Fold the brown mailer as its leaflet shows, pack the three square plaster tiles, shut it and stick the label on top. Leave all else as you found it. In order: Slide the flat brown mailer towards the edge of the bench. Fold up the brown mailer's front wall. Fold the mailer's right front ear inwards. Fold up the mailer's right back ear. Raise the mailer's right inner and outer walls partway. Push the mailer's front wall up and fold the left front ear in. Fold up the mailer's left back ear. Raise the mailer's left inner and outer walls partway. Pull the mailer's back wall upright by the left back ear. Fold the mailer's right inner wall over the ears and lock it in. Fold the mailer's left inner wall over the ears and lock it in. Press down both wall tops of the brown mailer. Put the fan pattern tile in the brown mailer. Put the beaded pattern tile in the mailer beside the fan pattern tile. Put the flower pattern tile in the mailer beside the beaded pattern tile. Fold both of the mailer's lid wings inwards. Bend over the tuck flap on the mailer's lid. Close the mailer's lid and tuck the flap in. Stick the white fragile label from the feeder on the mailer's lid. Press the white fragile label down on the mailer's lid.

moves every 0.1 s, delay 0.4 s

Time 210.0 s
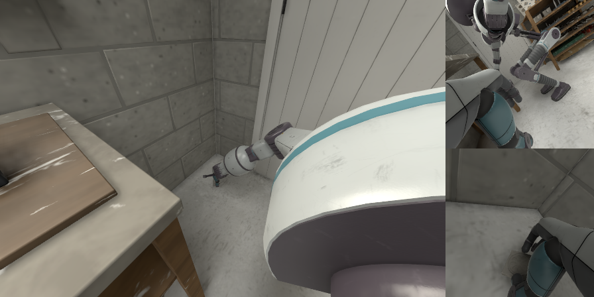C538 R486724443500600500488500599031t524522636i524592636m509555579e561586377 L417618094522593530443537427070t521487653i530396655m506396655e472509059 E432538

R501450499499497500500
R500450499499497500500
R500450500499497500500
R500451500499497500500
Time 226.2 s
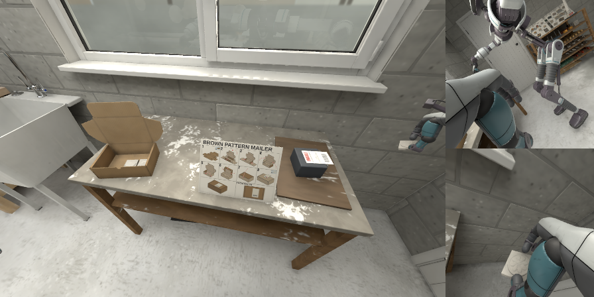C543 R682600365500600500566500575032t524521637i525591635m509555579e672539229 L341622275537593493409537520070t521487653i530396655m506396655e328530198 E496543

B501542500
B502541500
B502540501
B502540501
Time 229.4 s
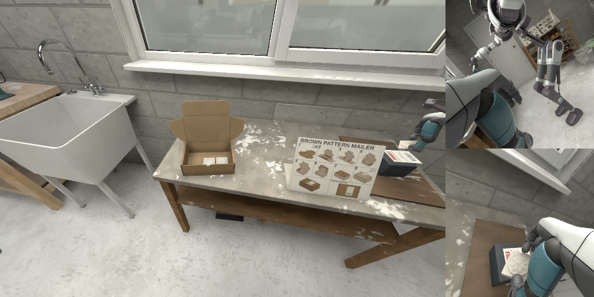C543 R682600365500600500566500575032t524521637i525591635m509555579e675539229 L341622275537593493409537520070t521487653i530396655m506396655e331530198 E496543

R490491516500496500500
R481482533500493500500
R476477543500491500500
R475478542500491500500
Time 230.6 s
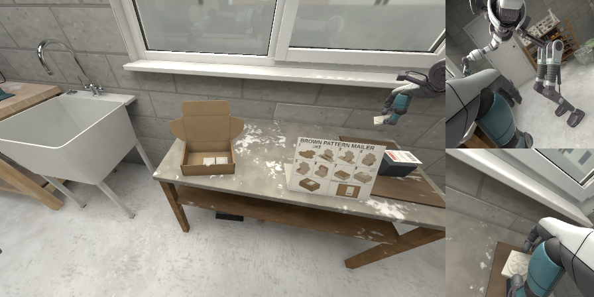C543 R659585391500600500548500588032t524521637i525591635m509555579e668545256 L340622275537593493409537520070t521487653i530396655m506396655e330530198 E496543

R443496505500492500500
R444495505500493501500
R444496504500493501500e490501522
R443496503500492500500e489500523 L502500502
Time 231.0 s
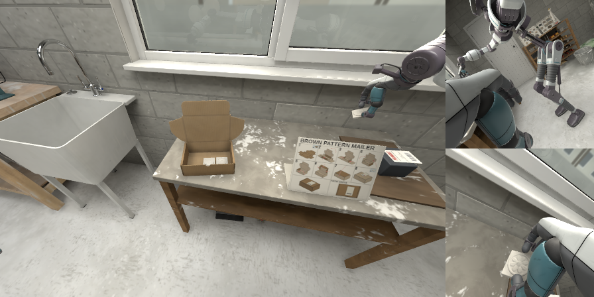C543 R637582395500600500537500593032t524521637i525591635m509555579e666546263 L340622276537593493409537520070t521487653i530396655m506396655e330530198 E496543

R444497501500492500500e488501523 L515499512500497502500
R444499499499492501500e488503522 L528497523500495504500
R445502496499492501500e488504521 L536496529500494505500
R446504493500492500500e488504520 L538497530500493505500
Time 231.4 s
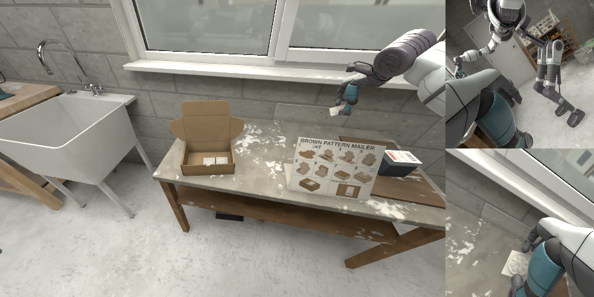C543 R613580396500600501527499596032t524521637i525591635m509555579e661547272 L340622275537593493409537520070t521487653i530396655m506396655e330530198 E496543

R446505490500493500500e488504519 L538497530500493505500
R447506487500493501500e489506516 L537497529500493504500
R448509484500492501500e489506515 L537496530501493504500
R450511482500492500500e489505515 L537496530501493504500
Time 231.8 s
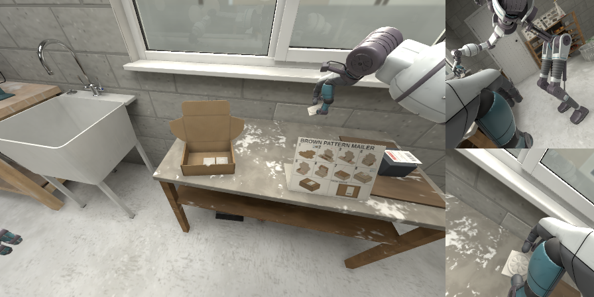C543 R590580395500600500516500599032t524521637i525591635m509555579e656548281 L351621285532595495406532513070t521487653i530396655m506396655e330531199 E496543

R451514481499493500500e488507516 L538497530500493504500
R451514482500493501500e487508516 L537497530500493504500
R452518484500494502500e485509517 L537497531501493505500
R455522486499494502500 L537497530501493505500
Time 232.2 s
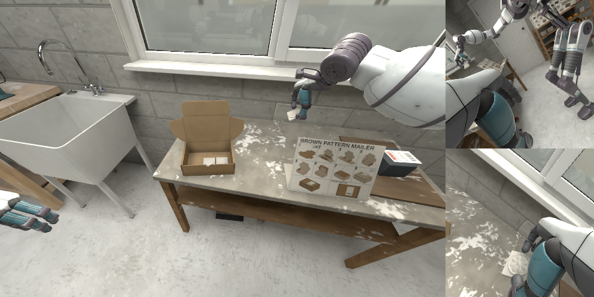C543 R568583389500600500505500600032t524521637i525591635m509555579e652551288 L366620298525597497403525504070t521487653i530396655m506396655e330536202 E496543

R457526489499495503500 L538496530501493505500
R459530491499495504500 L538497531501493504500
R461533493500496505500e487518511 L538497531500493504500
R462533494500496505500e486518511 L537497531500494504500
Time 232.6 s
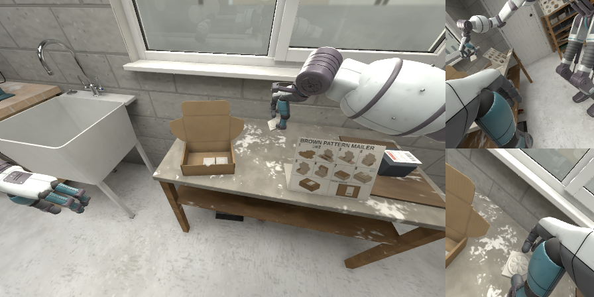C543 R548590382499600500496500600032t524521637i525591635m509555579e646554295 L381618310519598498402518494070t521487653i530396655m506396655e330544209 E496543

R462530495500497505500e483519512 L537496531501494505500
R460527496500498505500e480520514 L537497530501493505500
R459519498500499506500e477517516 L537497530501493505500
R458514499500500505500e475515518 L537498530500493504500
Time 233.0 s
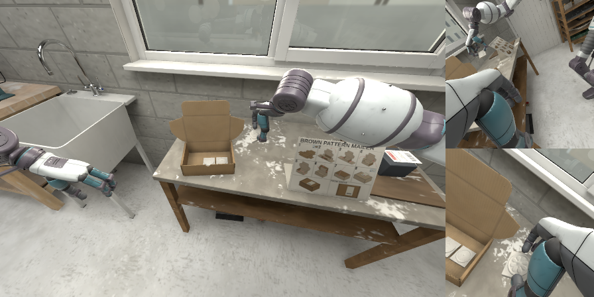C543 R531602378494600499489500599032t524521637i525591635m509555579e639562300 L396617323512599499402512485070t521487653i530396655m506396655e331556220 E496543

R458507501500501505500e472513519 L537497531501493504500
R458506501500502505500e472513518 L535498528501494505500
R459504502500502505500e472512517 L523498518
R459504501500502505500e471512516
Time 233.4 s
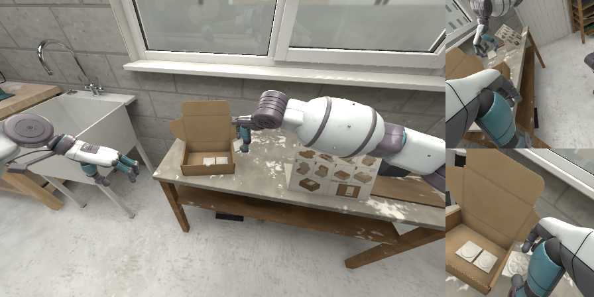C543 R514612377487599498487500599032t524521637i525591635m509555579e630569307 L411615336505600500403505476070t521487653i530396655m506396655e335566234 E496543

R459503500500502505500e470512515
R458503500500502505500e470513514
R458504501500502505500e469512514 L500501500500499500500
R459505502500502505500e468512513
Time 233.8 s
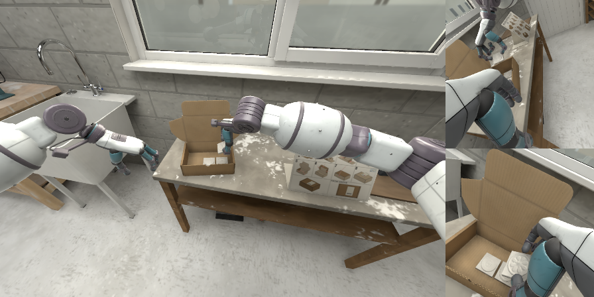C543 R496615377481598498489500599032t524521637i525591635m509555579e617574314 L422614345500600499405499469070t521487653i530396655m506396655e339571245 E496543

R459505502500502505500e468511511
R462504501500502505500e469511509
R475502500e480507506 L499499499
hold
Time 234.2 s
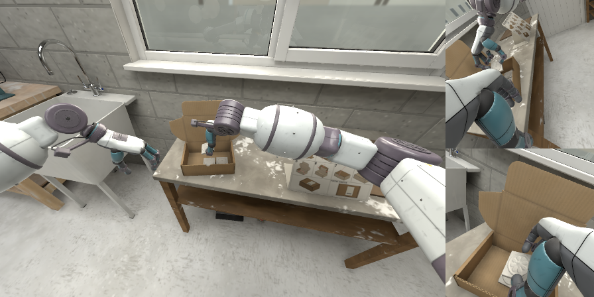C543 R479616378474597498492500600032t524521637i525591635m509555579e604579320 L422615345500600500405500468070t521487653i530396655m506396655e339571245 E496543

R500499500
hold
hold
hold
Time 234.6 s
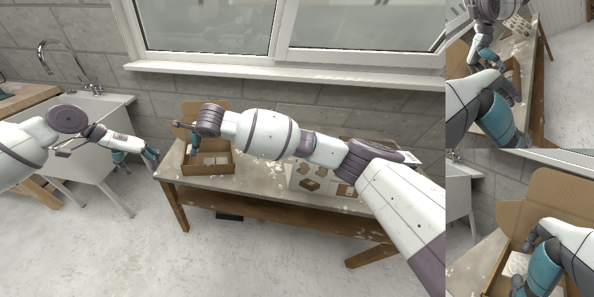C543 R466618378470595498494501600032t524521637i525591635m509555579e596582322 L422615345500600500405500468070t521487653i530396655m506396655e339571245 E496543

R499516501
R499531501
R500541501e500518492
R500539502e499515493
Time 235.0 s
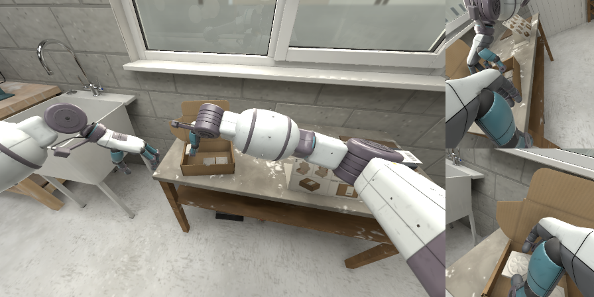C543 R466617378469595498494500600032t524521637i525591635m509555579e596582322 L422614345500600500405500468070t521487653i530396655m506396655e339571245 E496543

R500535501e499515493
R500531501e498515494
R500524500e499512495
R500518500501501500500e499508496
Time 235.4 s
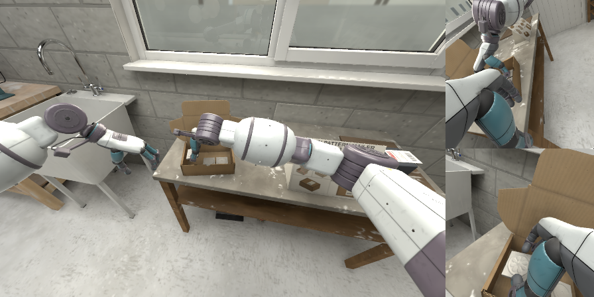C543 R466630378469595498494500600032t524521637i525591635m509555579e596588320 L422614345500600500405500468070t521487653i530396655m506396655e339571245 E496543

R500514500
R500513500
R500509499
R500503500
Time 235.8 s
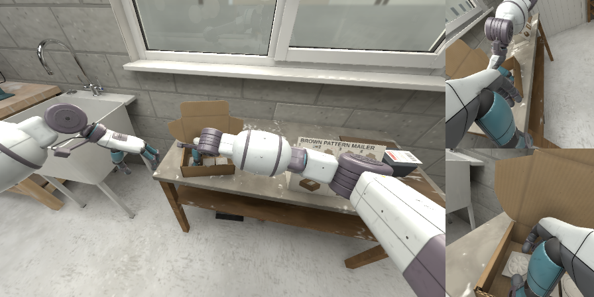C543 R466641379469595498494500600032t524521637i525591635m509555579e595593318 L422614345500600500405500468070t521487653i530396655m506396655e339571244 E496543

hold
hold
R500500500500500500500t500504499i501497499
R500499500t500499500i500499500
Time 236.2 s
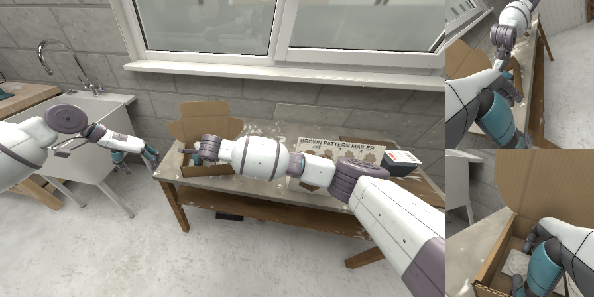C543 R466646379469595499495500600032t524521637i525591635m509555579e595595317 L422615345500600500405500468070t521487653i530396655m506396655e339571245 E496543

R500497500t500499501i500501500
R500495500t499499502
R500494500t498499503i500502502
R500494500t498498504i499502503
R500494500t497495509i498505509m500500501
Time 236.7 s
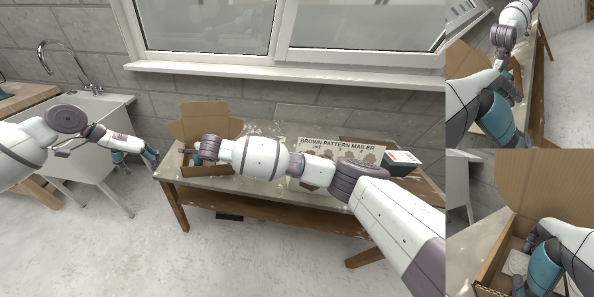C543 R466645379469595498495500600032t524521637i525591635m509555579e595595317 L422615345500600500405500468070t521487653i530396655m506396655e339571245 E496543

R500493500t499494511i497508514m500499506
R500489499500500498500t501494511i498505513m500500507
R499481499500500496500t501497505m500500507e495486509
R498469499500500491500i500502503m500500507e488476516
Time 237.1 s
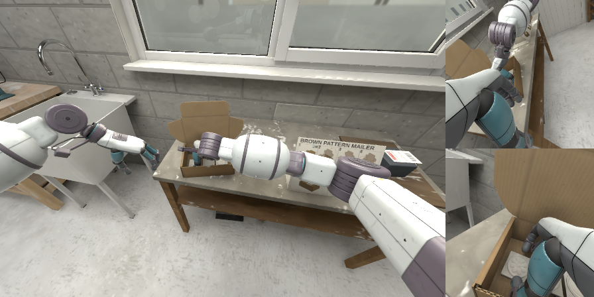C543 R466643379469595499495500600037t522518642i524595639m509555579e595594317 L422615345500600500405500468070t521487653i530396655m506396655e339571245 E496543

R497459498501500487500t499499500m500499506e482468521
R496454496501500484500t500501500e477464523
R500455495500498484500t500500499m500500502e479463521
R515464494500489488500t500500499e507468509
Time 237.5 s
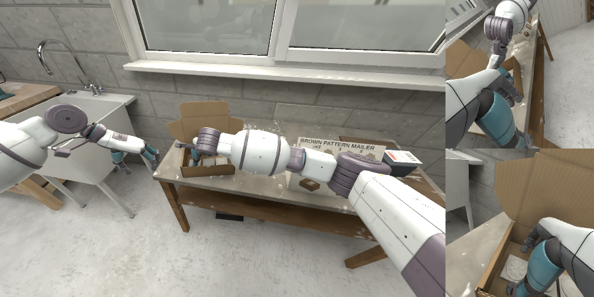C543 R466635379475597499495500600045t522513652i521601653m509555588e593589321 L422615345500600500405500468070t521487653i530396655m506396655e339571245 E496543

R533475495501479494500t500499500e539475494 L501500500
R545481495501473498500m500500501
R547481495500472499500
R545482495499472499500
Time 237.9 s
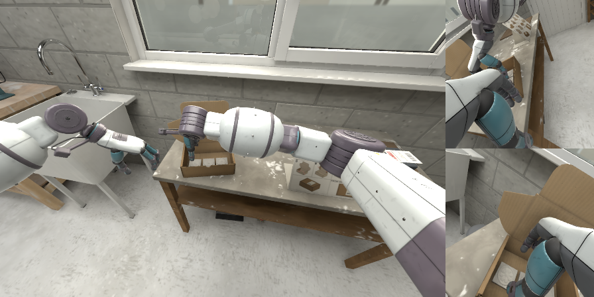C543 R468618376494600500489500599046t522513652i521603653m509554592e589575328 L422615345500600500405500468070t521487653i530396655m506396655e340571245 E496543

R542481496500472499500
R542481495500472499500e547480475
R544481495499472499500e543480475
R545481495499472500500e538483475
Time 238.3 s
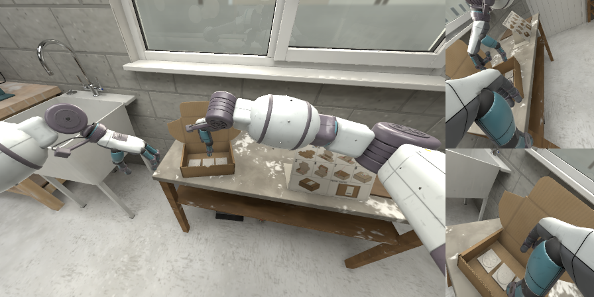C543 R485610375498600500452499588046t522512652i521603653m509554593e610567320 L422614345500600500405500468070t521487653i530396655m506396655e339571245 E496543

R542482496499474500500
R527488498499483500500
R510496500499493500500
hold
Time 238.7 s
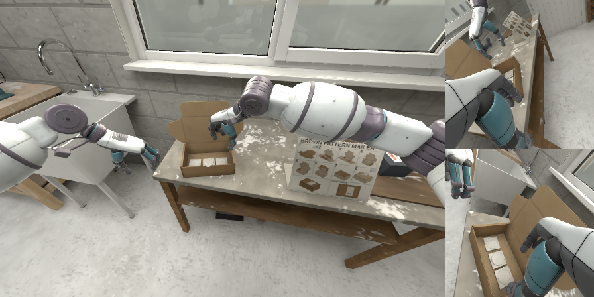C543 R503602372500600500422500562046t522512652i521603653m509554593e628560310 L422614345500600500405500468070t521487653i530396655m506396655e339571245 E496543

hold
hold
Rt500498501i501504501m500500505
Rt500490502i503510503m499504525
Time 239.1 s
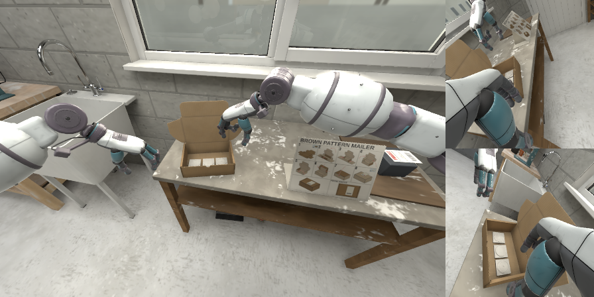C543 R510599372500600500413500550046t522512652i521603653m509554593e633558307 L422614345500600500405500468070t521487653i530396655m506396655e339571245 E496543

Rt500483501i506519501m497531550
Rt500480499i507518500m497559552
Rt500484498m499569533
Ri503508498m500547511
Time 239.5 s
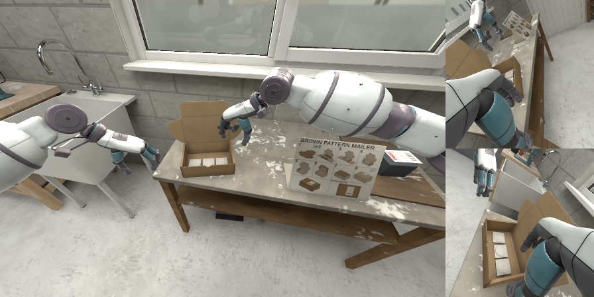C543 R510599372500600500413500550052t522509653i522608655m508554602e633558307 L422614345500600500405500468070t521487653i530396655m506396655e339571245 E496543

Ri501504499m500523501
Rm500507500
hold
Le498494499
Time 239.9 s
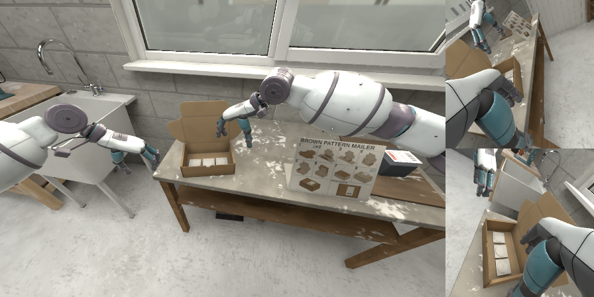C543 R510599372500600500413500550118t521487652i529627654m506623655e633558307 L422614345500600500405500468070t521487653i530396655m506396655e339571245 E496543

Le497488500
Le496482501
Le497483502
Le497484501
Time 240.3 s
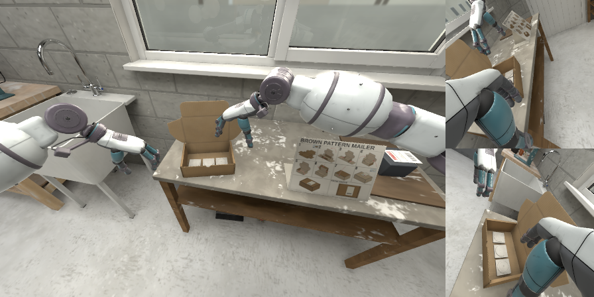C543 R510599372500600500413500550119t521486652i530630653m506630655e633558307 L422615345500600500405500468070t521487653i530396655m506396655e339570245 E496543

Le497484500
Le498484502
Le497484500
Le498485501
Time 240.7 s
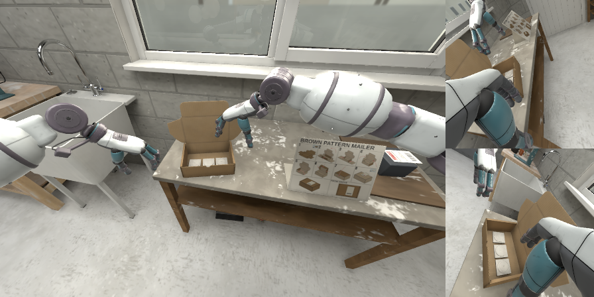C543 R510599372500600500413500550119t521486652i530630653m506630655e633558307 L422615345499600500405499468070t521487653i530396655m506396655e337564245 E496543

Le498484501
Le499486502
Le499488501
L500500500e499486501
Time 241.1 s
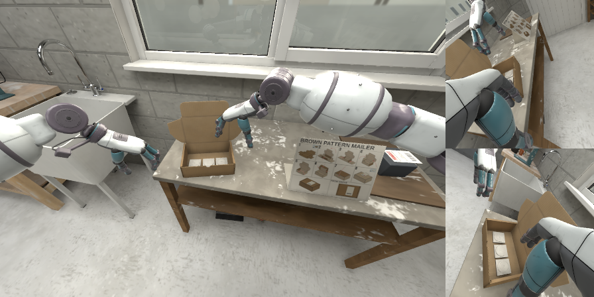C543 R510600372500600500413500550119t521486652i530630653m506630655e633558307 L422615345500600500405499468070t521487653i530396655m506396655e336557246 E496543

Le499486501
Le499486501
Le500487502
hold
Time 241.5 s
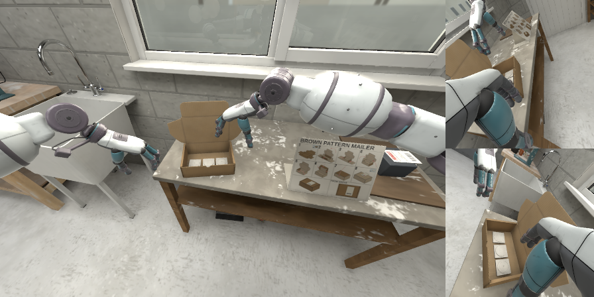C543 R510600372500600500413500550119t521486652i530630653m506630655e633558307 L422615345499600500405499468070t521487653i530396655m506396655e336552246 E496543

hold
hold
hold
R501497502502490500500t500506502i500499501m500499500 L511489512502510500500e506497518
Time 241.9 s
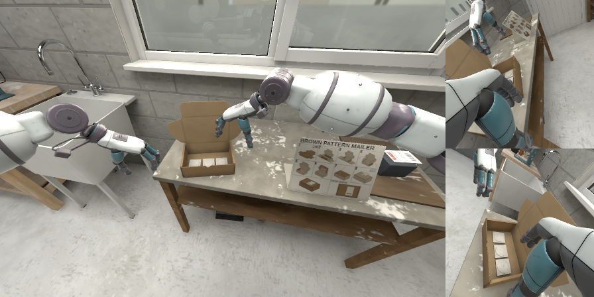C543 R510600372500600500413500550119t521486652i530630653m506630655e633558307 L422615345499600500405500468070t521487653i530396655m506396655e336547247 E496543

R502493505503481500500t500509501i500496501m500496500 L522479524505521500500e514496537
R503492508504476500500t500512501i500493501m500492500 L530473532506526500500e521496549
R503493509504476500500t500511500i500491501m500490500 L530474532505525500500e524498549
R502493508503476500500t500511500i500490500m500489500 L528474530505525500500e526496548
